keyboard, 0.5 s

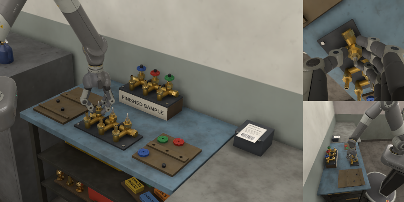R -209 844 1485, 0 100 0, 94 0 35, 26, tips 0 -23 175, 30 13 176, 0 27 179, -30 14 175. Base. Camera 917, 1 48 88, 100 -2 0

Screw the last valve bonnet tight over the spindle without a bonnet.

> w4 e58 x15
